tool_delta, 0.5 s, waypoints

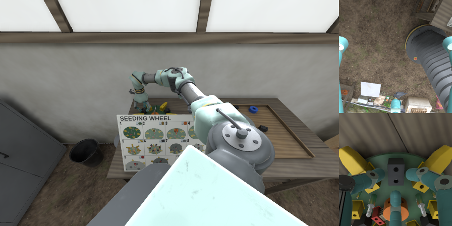R -184 572 592, 1 100 0, 87 -1 50, 37, tips 0 -27 147, 23 13 146, -23 14 147. L -482 238 75, 0 100 0, 64 0 77, 142, tips 0 82 147, 71 -41 147, -71 -41 147. Base. Head -50 46. Camera 1446, 0 72 69, 100 0 0

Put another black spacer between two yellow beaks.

R427586441500500550508t500496500i504502500m496502500 L500500500 B500500500
